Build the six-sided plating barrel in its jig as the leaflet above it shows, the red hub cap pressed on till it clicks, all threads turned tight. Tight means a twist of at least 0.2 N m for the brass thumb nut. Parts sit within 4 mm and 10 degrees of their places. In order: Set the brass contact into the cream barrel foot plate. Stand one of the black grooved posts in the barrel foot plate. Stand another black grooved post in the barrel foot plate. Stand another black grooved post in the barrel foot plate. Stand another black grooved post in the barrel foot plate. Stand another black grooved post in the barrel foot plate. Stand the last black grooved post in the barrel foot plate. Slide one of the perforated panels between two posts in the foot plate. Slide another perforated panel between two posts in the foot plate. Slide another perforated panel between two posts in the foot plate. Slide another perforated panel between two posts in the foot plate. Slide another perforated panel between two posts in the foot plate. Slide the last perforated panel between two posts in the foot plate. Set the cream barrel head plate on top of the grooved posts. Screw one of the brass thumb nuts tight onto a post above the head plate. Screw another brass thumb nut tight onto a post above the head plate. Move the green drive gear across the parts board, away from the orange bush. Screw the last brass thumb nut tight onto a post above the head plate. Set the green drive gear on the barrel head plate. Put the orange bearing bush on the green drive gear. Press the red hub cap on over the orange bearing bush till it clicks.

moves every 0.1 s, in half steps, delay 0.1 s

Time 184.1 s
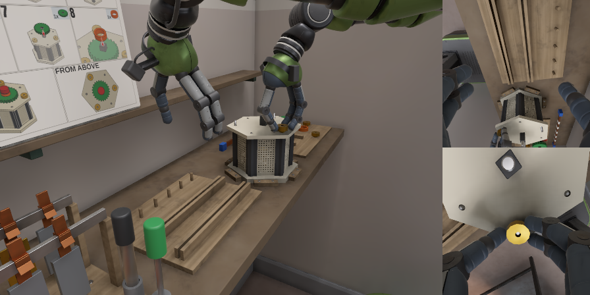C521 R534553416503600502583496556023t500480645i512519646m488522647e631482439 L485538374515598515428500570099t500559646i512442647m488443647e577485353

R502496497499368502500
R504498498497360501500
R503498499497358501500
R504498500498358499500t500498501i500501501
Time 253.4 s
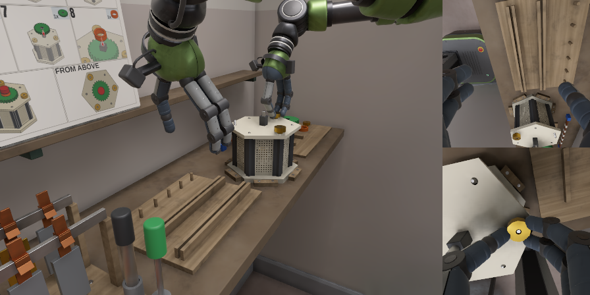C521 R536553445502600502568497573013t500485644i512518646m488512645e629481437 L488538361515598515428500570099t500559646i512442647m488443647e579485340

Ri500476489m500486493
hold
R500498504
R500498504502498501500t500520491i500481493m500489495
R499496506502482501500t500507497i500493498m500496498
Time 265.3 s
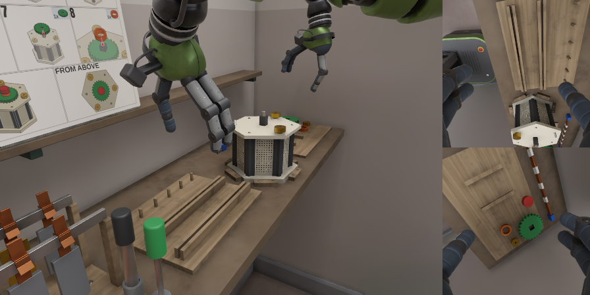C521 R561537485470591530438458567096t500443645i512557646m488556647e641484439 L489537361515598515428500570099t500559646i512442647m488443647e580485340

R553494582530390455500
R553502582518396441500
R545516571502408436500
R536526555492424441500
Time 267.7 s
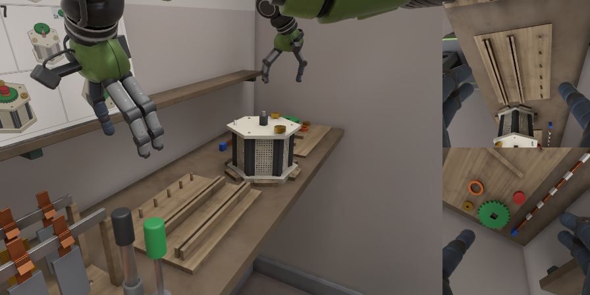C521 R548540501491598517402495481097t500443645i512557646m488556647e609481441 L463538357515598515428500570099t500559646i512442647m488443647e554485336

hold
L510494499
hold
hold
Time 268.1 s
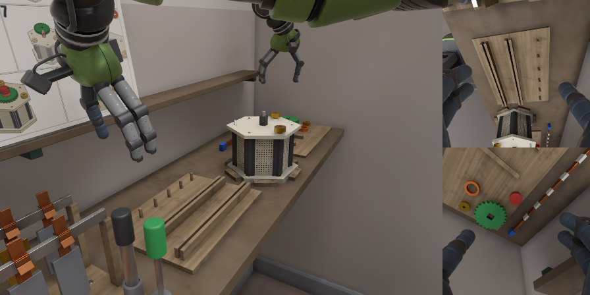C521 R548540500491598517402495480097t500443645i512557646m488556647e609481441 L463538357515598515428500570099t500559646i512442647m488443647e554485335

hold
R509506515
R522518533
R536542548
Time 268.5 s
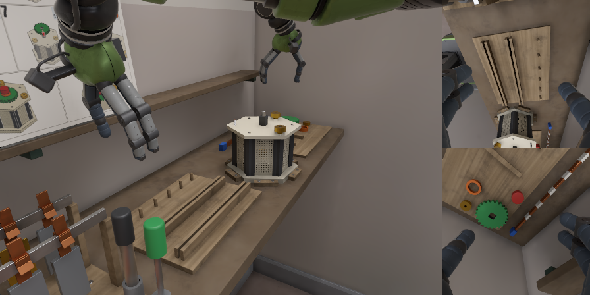C521 R549541502491598517402495480097t500443645i512557646m488556647e609481441 L463538357515598515428500570099t500559646i512442647m488443647e554485336

R542566557500502500500
R543586560500504500500
R541596559
R539606555500502500500
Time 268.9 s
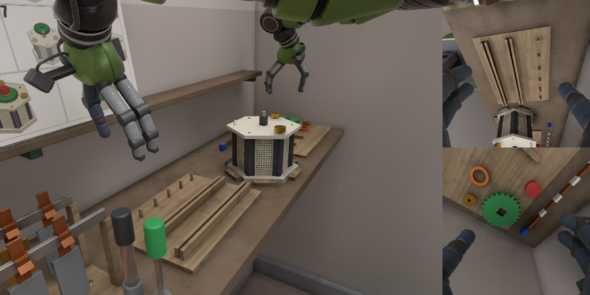C521 R556555513492598516402495482096t500443645i512557646m488556647e608480447 L463537357515598515428500570099t500559646i512442647m488443647e554485335

R534610547500500500500
R525594532
R515570514500498500500
R508540503
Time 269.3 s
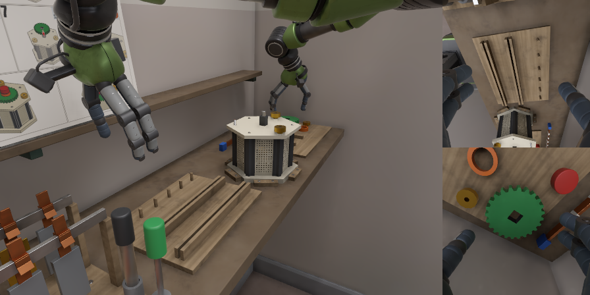C521 R560571519492598516402495482096t500443645i512557646m488556647e604477453 L463538357515598515428500570099t500559646i512442647m488443647e554485336

L504498498
hold
R501498498
hold
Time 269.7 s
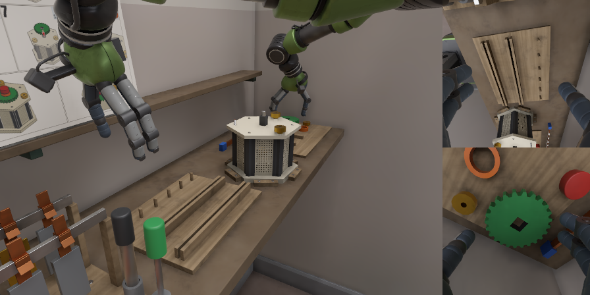C521 R561574520492598516402495481097t500443645i512557646m488556647e602475456 L463538357515598515428500570099t500559646i512442647m488443647e554485336

R500500500t500504500i500495500m500496500
R497512501t500505500i500494500
R496524500502500501500t500505500m500495500
R497528498t500505500i500494500m500495500
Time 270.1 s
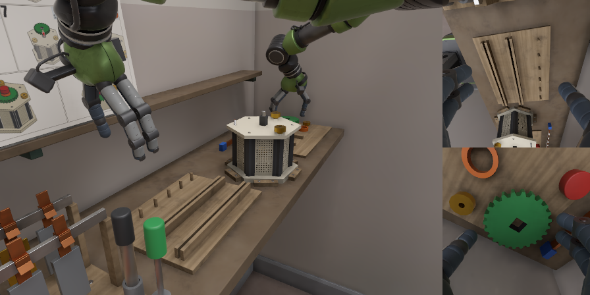C521 R560576520492598516402495481089t500446645i512552646m488553647e601475456 L463538357515598515428500570099t500559646i512442647m488443647e554485335

R499522497t500505500i500494500m500495500
R501512498t500505500i500494500m500495500
Rt500501500i500499500m500495500
Rt500501500i500499500m500499500
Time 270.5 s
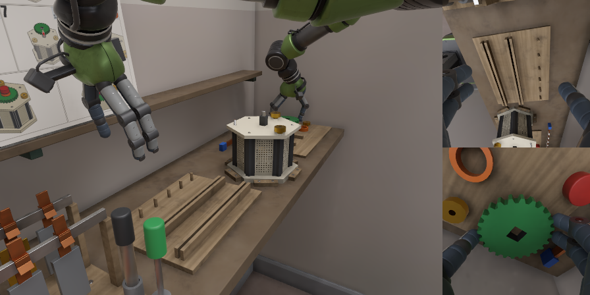C521 R560580520492598516402495481081t500450645i512548646m488548647e597471460 L463538357515598515428500570099t500559646i512442647m488443647e554485335

Rt500505500i500496500m500498500
Rt500509500i500493500m500495500
R501496498500502500500t500511500i500492500m500493500
R500478493500508500500
R497458482500518500500t500510500i500491500m500492500
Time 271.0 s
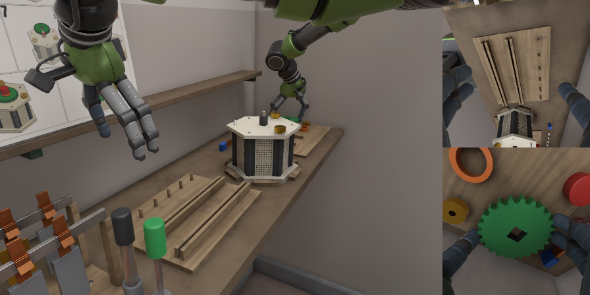C521 R560579519492598516402495482079t500452645i512547646m488548647e597471460 L463538357515598515428500570099t500559646i512442647m488443647e554485335

R487448442500538500500
R477454401500554500500
R466468368500562500500
R463482355500562500500
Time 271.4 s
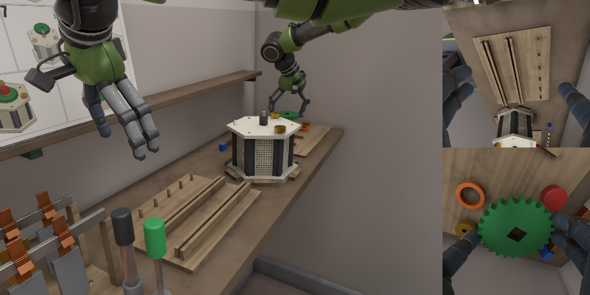C521 R557572509496598518400495505079t500452645i512547646m488548647e602476452 L463537357515598515428500570099t500559646i512442647m488443647e554485335

R462498354497562501500
R465516363497562501500
R476534403497552501500
R487542442497540501500
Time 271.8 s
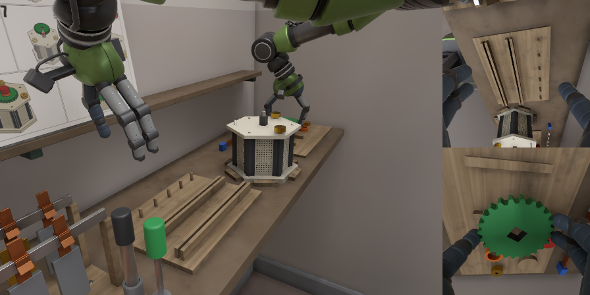C521 R550573482503598519410495544079t500452645i512547646m488548647e600478443 L463538357515598515428500570099t500559646i512442647m488443647e554485336

R496532476
R500516493499510502500
hold
hold
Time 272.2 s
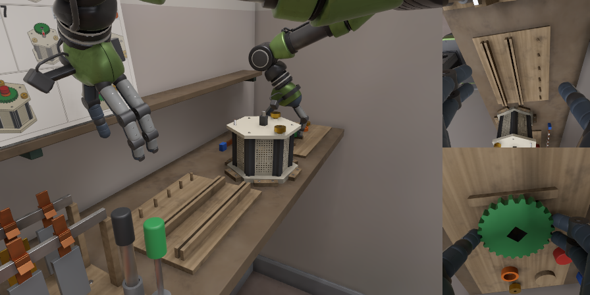C521 R549577480505598518415495553079t500452645i512547646m488548647e597476444 L463538357515598515428500570099t500559646i512442647m488443647e554485336

hold
R503506499500502500500
R503512499501502498500
hold
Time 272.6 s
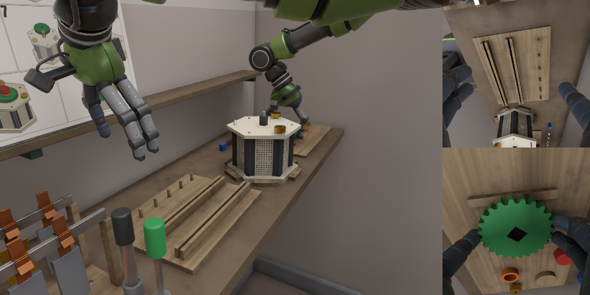C521 R549578479505598518416495553079t500452645i512547646m488548647e597476444 L463538357515598515428500570099t500559646i512442647m488443647e554485335

hold
hold
hold
R503500499t500507500i500493500m500494500
R503502499t500503500i500498500m500498500
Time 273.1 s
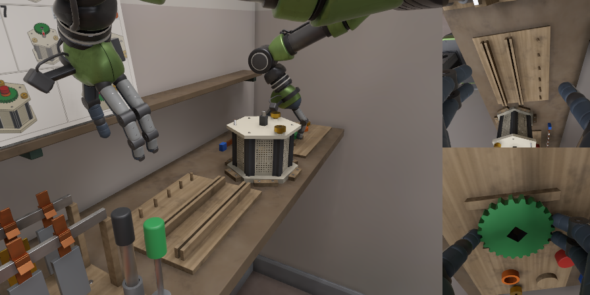C521 R549579479506598518416495554079t500452645i512547646m488548647e595475445 L463538357515598515428500570099t500559646i512442647m488443647e554485335

Rt500499500i500501500m500501500
R503498499t500498500i500502500m500502500
R503496499t500497500i500503500m500503500
R502494501t500496500i500504500m500504500
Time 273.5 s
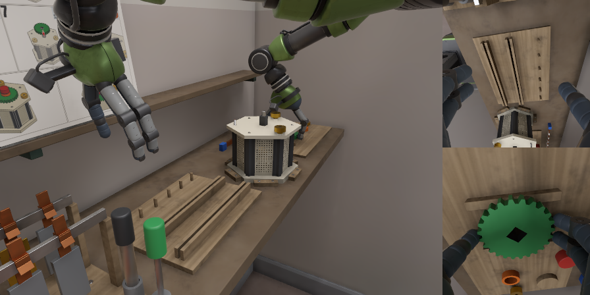C521 R549579479506598518416495554083t500449645i512549646m488550647e595475445 L463538357515598515428500570099t500559646i512442647m488443647e554485335

R502484501t500495500i500505500m500504500
R503474499
R503470499t500498500
R503472499
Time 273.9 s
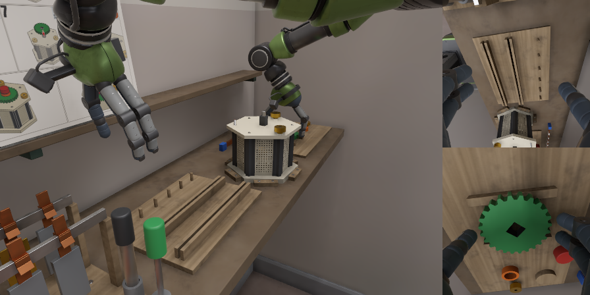C521 R549576480506598518416495554092t500445645i512554646m488553647e598477444 L463538357515598515428500570099t500559646i512442647m488443647e554485336

R503482499
hold
hold
hold
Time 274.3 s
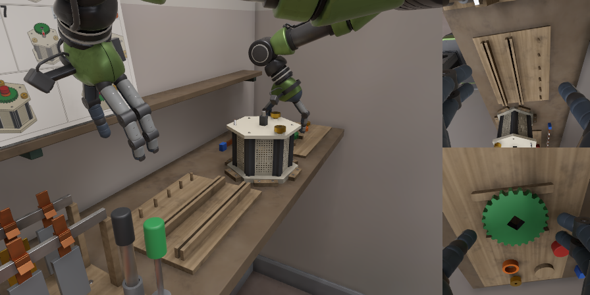C521 R549574479506598518416495554092t500445645i512554646m488554647e599478443 L463538357515598515428500570099t500559646i512442647m488443647e554485335

R510488511500494500500t500505500i500495500m500496500
R520476522499490502500t500513500i500487500m500488500
R530470535496486502500i500487500m500488500
R539472543494484501500t500512500i500487500m500488500
R547478557494484501500t500512500i500488500m500488500
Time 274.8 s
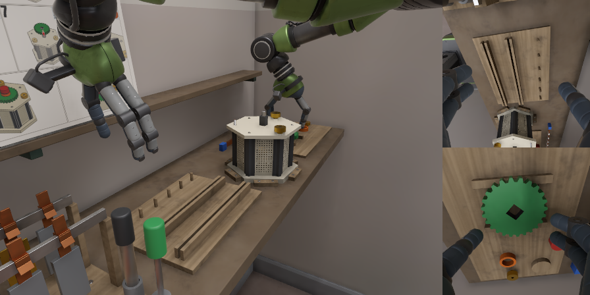C521 R552571483504598517413495550072t500455645i512544646m488545647e603479443 L463538357515598515428500570099t500559646i512442647m488443647e554485335

R557486568494484501500t500512500i500488500m500488500
R561490576494486501500t500512500i500489500m500488500
R563494577493486500500t500503500i500498500m500498500
R563498577493486500500t500506499i500495499m500495499
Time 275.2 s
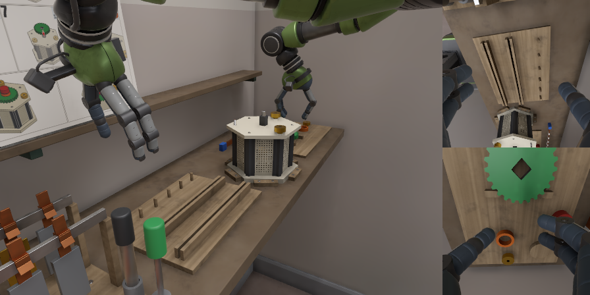C521 R560568494502599514409496541046t500468645i512531646m488531647e608480445 L463538357515598515428500570099t500559646i512442647m488443647e554485336

R561504576493484500500t500501500i500499500m500499500
R557510571494482501500t500504500i500497500m500496500
R551518562494478501500t500501501
R543524548494480501500t500503500
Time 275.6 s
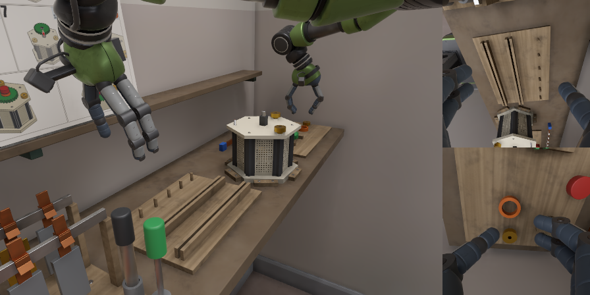C521 R570568507500600509406497533039t500472645i512528646m488528646e610479450 L463538357515598515428500570099t500559646i512442647m488443647e554485335

R530528535496484500500t500499500
R518530521498490499500t500499500
R510530511500492500500t500499500
R503520502
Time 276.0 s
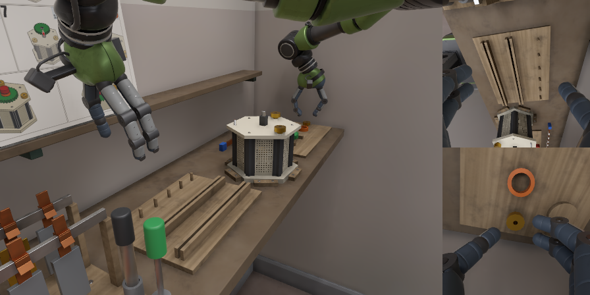C521 R576573514499600505403498523036t500473645i512527646m488526646e609477456 L463538357515598515428500570099t500559646i512442647m488443647e554485335

hold
hold
hold
hold
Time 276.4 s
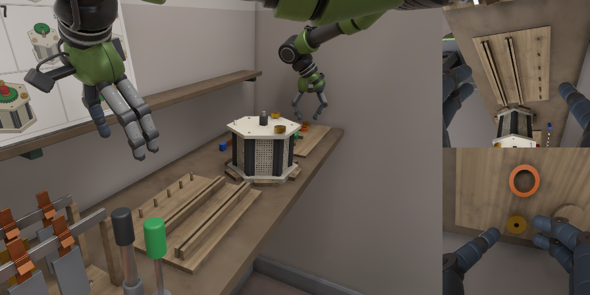C521 R576576515499600506402497521036t500473645i512527646m488526646e608477457 L463538357515598515428500570099t500559646i512442647m488443647e554485335

hold
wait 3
R501514498t500505500i500496500m500495500
R501526498
R501530498500502500500t500505500i500496500m500495500
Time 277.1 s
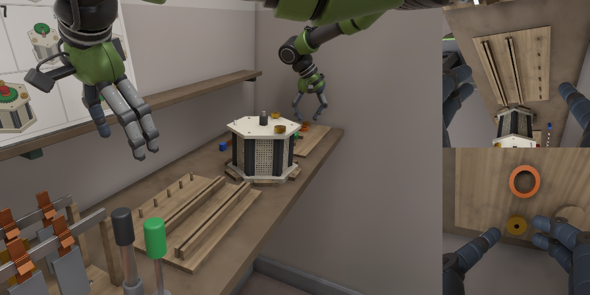C521 R576577514499600506402497521032t500475645i512525646m488524646e608476457 L463538357515598515428500570099t500559646i512442647m488443647e554485335

R501522498t500505500i500496500m500495500
R501512498t500505500i500496500m500495500
Rt500505500i500496500m500495500
Rt500502500i500496500m500498500
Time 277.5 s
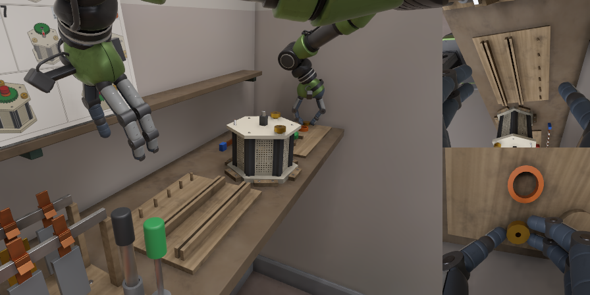C521 R576581514499600506402498522022t500481646i512520646m488519647e604474461 L463538357515598515428500570099t500559646i512442647m488443647e554485335

Rt500499500i500496501m500501500
Ri500496501
R501496498500498500500t500504499i500500499m500497499
R499478497500494500500t500509497i500498498m500494498
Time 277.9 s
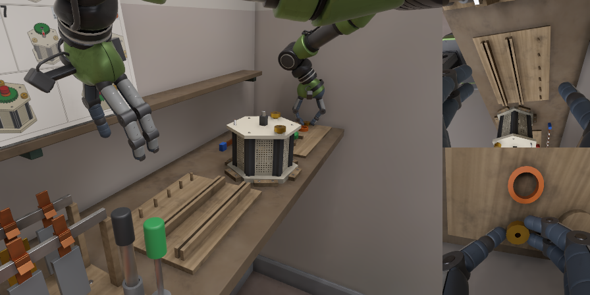C521 R576581514499600506402498522021t500480646i512517647m488519647e604474461 L463538357515598515428500570099t500559646i512442647m488443647e554485335

R495458492500482500500t500508498i500499499m500495499
R477436469500456500500i500497499m500495499
R456428442500426500500i500496499m500494498
R434430417500404500500t500506498i500495498m500492498
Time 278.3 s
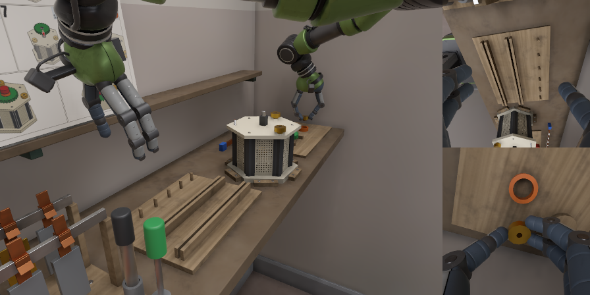C521 R572572510497600505400497499019t500483645i512519646m488519647e610480450 L463538357515598515428500570099t500559646i512442647m488443647e554485335

R420438401500394500500t500507497i500494498m500492497
R413446394500388500500t500508497m500491497
R411450393500388500500
R411452393499388502500
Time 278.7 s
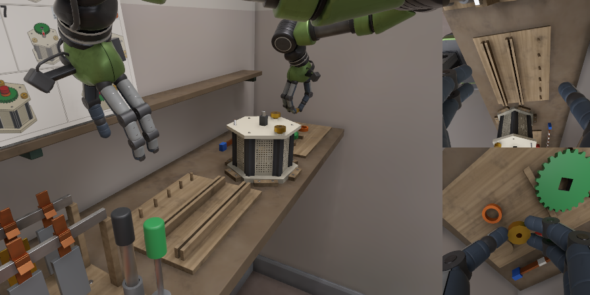C521 R560563495496600503416498445018t500483645i512518646m488518647e616483438 L463538357515598515428500570099t500559646i512442647m488443647e554485336

R413454394499388502500
R413454394499390502500
R411454393499390502500
R409454392499390502500
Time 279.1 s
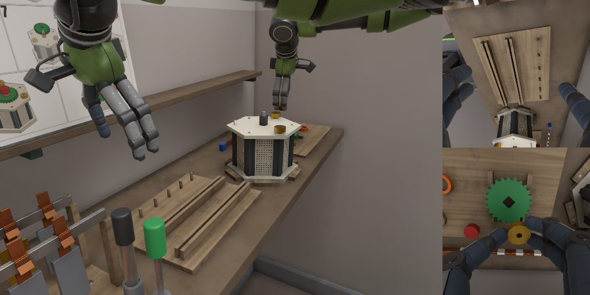C521 R544555476495600499469498405018t500483645i512518646m488518647e621485430 L463538357515598515428500570099t500559646i512442647m488443647e554485336

R409454392499392502500
R411454393499394502500
R410452395499394502500
R408454394499394502500
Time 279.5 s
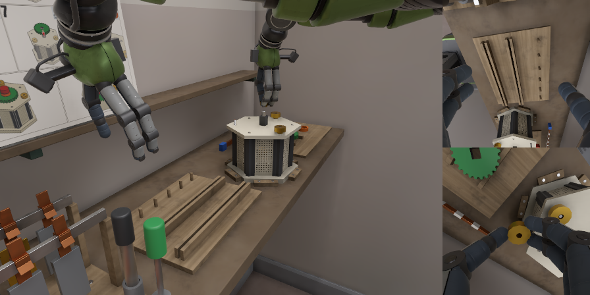C521 R526546455497600496541497409018t500483645i512518646m488518647e620485427 L463538357515598515428500570099t500559646i512442647m488443647e554485336

R408460394497394501500
R414484399497390501500
R423508412496394502500
R448532439496418502500
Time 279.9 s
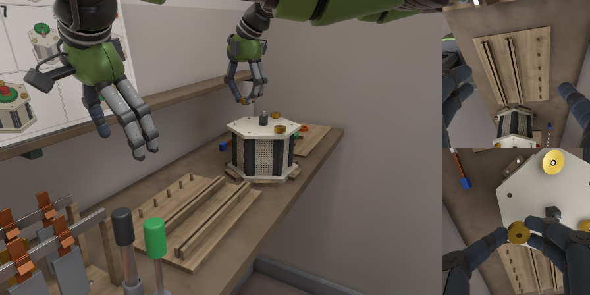C521 R513542439501600495584496445018t500483645i512518646m488518647e615484426 L463538357515598515428500570099t500559646i512442647m488443647e554485336

R472542469498450503500
R494534491
R503518499499492502500
hold
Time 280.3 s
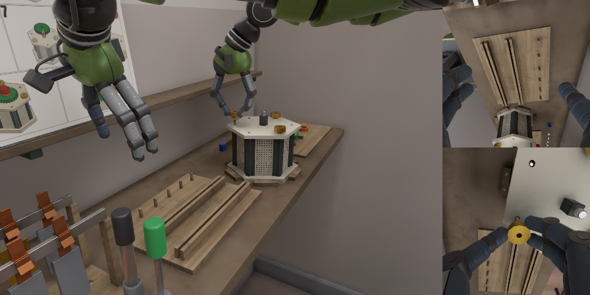C521 R507548433502600495596497473018t500483645i512518646m488518647e610483426 L463538357515598515428500570099t500559646i512442647m488443647e554485336

R503500499497500501500
hold
R502498501
hold
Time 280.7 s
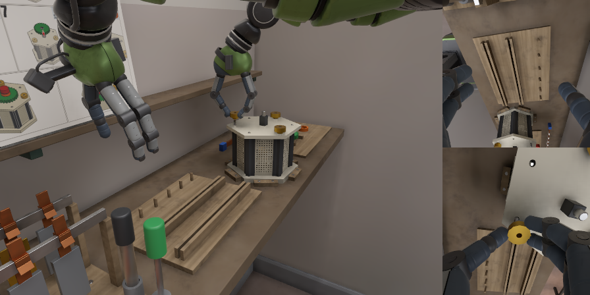C521 R507549433501600494596497473018t500483645i512518646m488518647e610483426 L463538357515598515428500570099t500559646i512442647m488443647e554485336

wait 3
R503498502
hold
hold
R504498500
hold
hold
R501500503496500500500
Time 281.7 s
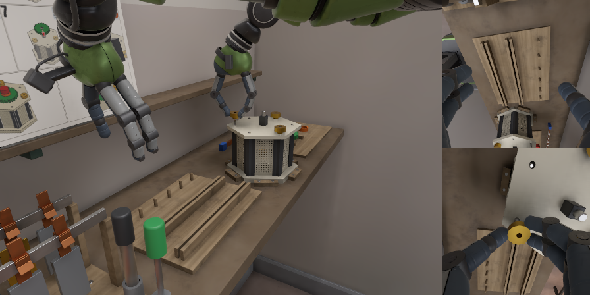C521 R508549433501600494596497473018t500483645i512518646m488518647e610483426 L463538357515598515428500570099t500559646i512442647m488443647e554485335

R499500506493500500500
R499502506493500500500
R501502503t500507498
R502508501
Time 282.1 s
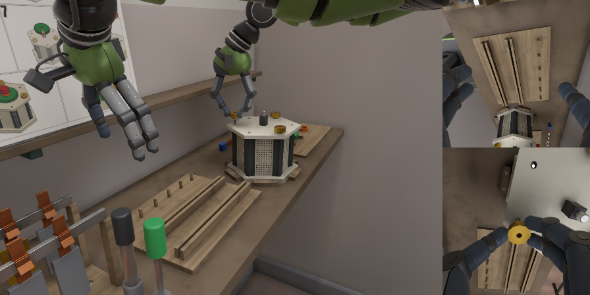C521 R507549434501600491596496473018t500483645i512518646m488518647e609483427 L463538357515598515428500570099t500559646i512442647m488443647e554485335

R503512499
hold
hold
hold
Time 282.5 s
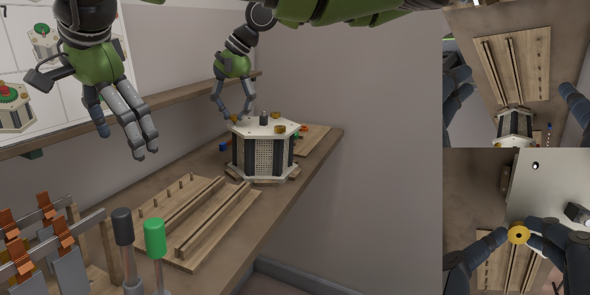C521 R507551434502599490596496473018t500483645i512518646m488518647e609483427 L463538357515598515428500570099t500559646i512442647m488443647e554485336

hold
R504506500499500502500
R504510500500502504500
R504510500
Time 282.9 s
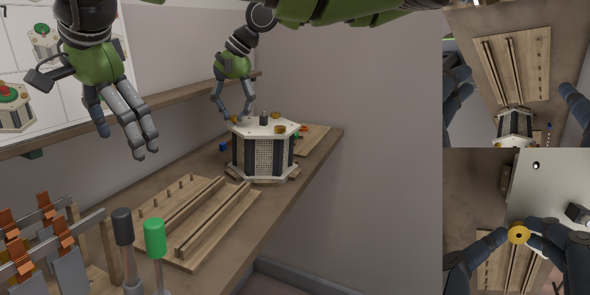C521 R507552434501599490596497473018t500483645i512518646m488518647e609483427 L463538357515598515428500570099t500559646i512442647m488443647e554485336

hold
hold
hold
R502502497509508496500t500510496i500492497m500489496
R502502497519522493500t500511496m500488496
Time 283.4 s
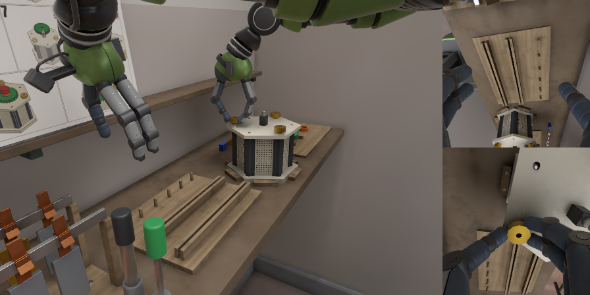C521 R507552434500600490596498472018t500483645i512517646m488518646e610483427 L463538357515598515428500570099t500559646i512442647m488443647e554485335

R502502497517546492500i500492497
R501500498510570495500
R502500501504596498500
R503500502503618499500
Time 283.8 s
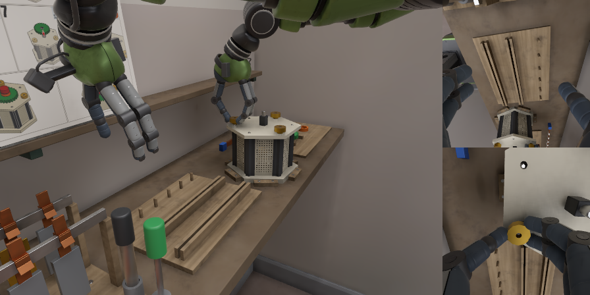C521 R508553434503600498587497451017t500483645i512517646m488518646e607482425 L463538357515598515428500570099t500559646i512442647m488443647e554485336

R503500502502632501500
R503500502502638501500
R503500502502640501500
R503500502501640498500
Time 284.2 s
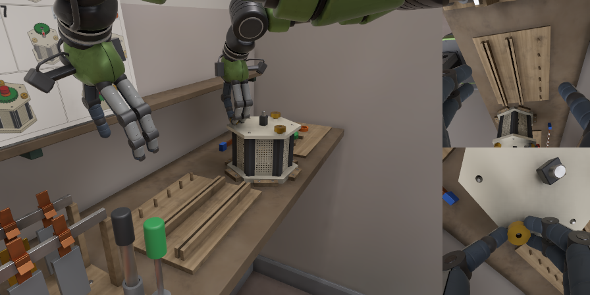C521 R508553434501600497532497405017t500483645i512517646m488518646e598479423 L463538357515598515428500570099t500559646i512442647m488443647e554485336

R504500500501640498500
R504498500501640498500
R504498500501640498500
R504498500499638497500
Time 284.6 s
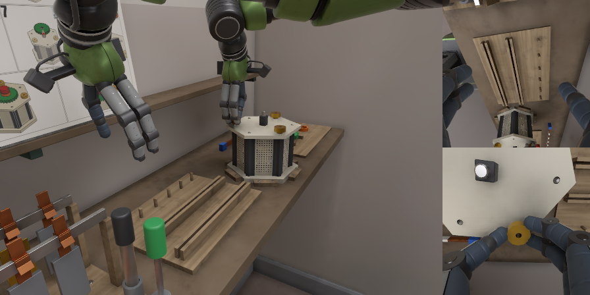C521 R509553434498600497443497418017t500483645i512517646m488517646e581470424 L463538357515598515428500570099t500559646i512442647m488443647e554485335

R504498500499638497500
R504498500498640499500
R503498499498640499500
R503498499498640499500
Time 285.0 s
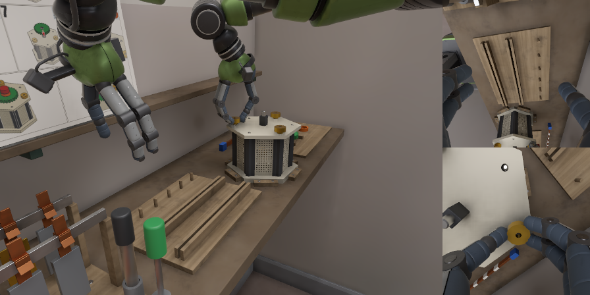C521 R509553433497600500401497486017t500483645i512517646m488517646e574464428 L463538356515598515428500570099t500559646i512442647m488443647e554485335

R503498499498640499500
R503500499498640499500
R501500498498640499500
R501500498498640499500
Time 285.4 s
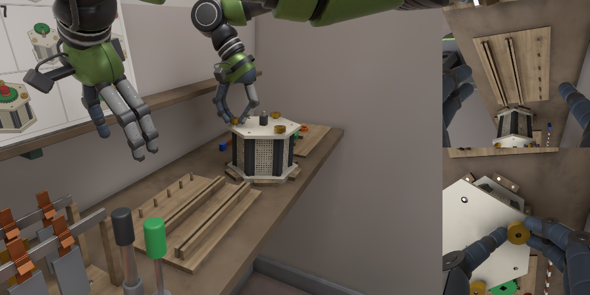C521 R508553433497600502417497555017t500483645i512517646m488517646e576466432 L463538357515598515428500570099t500559646i512442647m488443647e554485335

R500498500497640501500
R500498500499640502500
R500498500499638502500
R502498501499638502500
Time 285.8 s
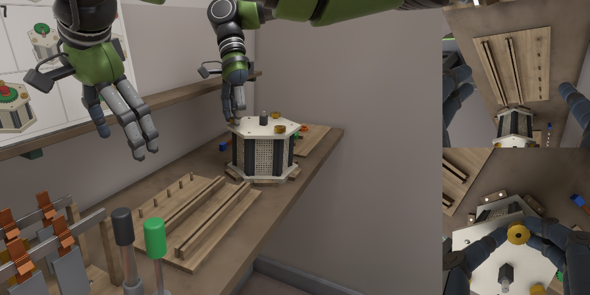C521 R508553432500600504485496599017t500483645i512517646m488517646e588473433 L463538357515598515428500570099t500559646i512442647m488443647e554485336

R501498503498640503500
R501498503498640503500
R501500503499638502500
R503500502501632503500
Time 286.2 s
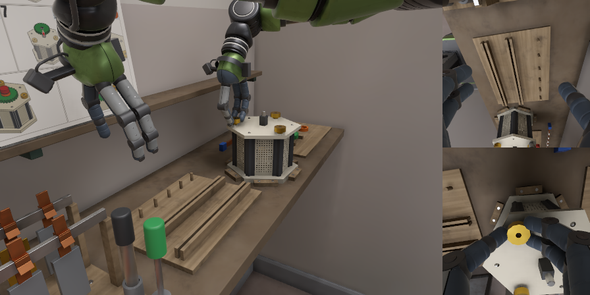C521 R507553433503600502570496571017t500483645i512517646m488517646e603481430 L463538357515598515428500570099t500559646i512442647m488443647e554485335

R503500502501618503500
R503500502500598504500
R504500500500564504500
R503500499501532503500
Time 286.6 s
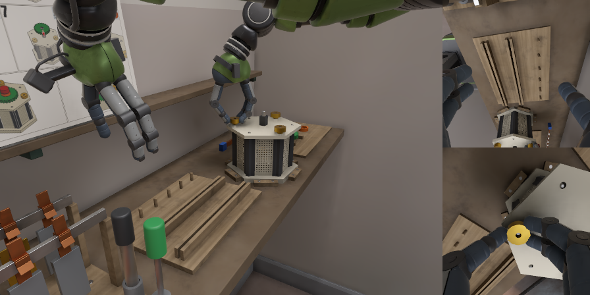C521 R507553433504600500598496517017t500483645i512517645m488517646e608482428 L463538357515598515428500570099t500559646i512442647m488443647e554485336

hold
hold
hold
R503498499500494500500t500509497i500494498m500492497
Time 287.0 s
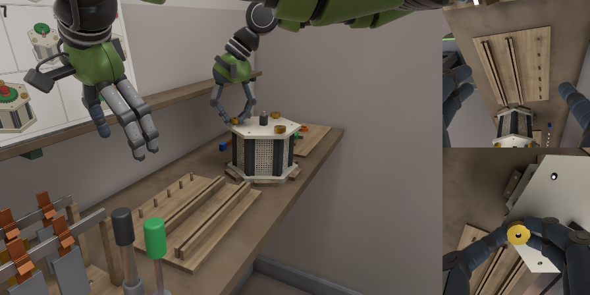C521 R507553433503600500600497503017t500483645i512517645m488517646e609483427 L463538357515598515428500570099t500559646i512442647m488443647e554485336

R503496499500486500500t500504499i500498499m500497499
R503496499500472500500t500499500i500501500m500501500
R501496498500452500500t500498500i500502500m500502500
R501496498500422500500t500497500i500503500m500503500
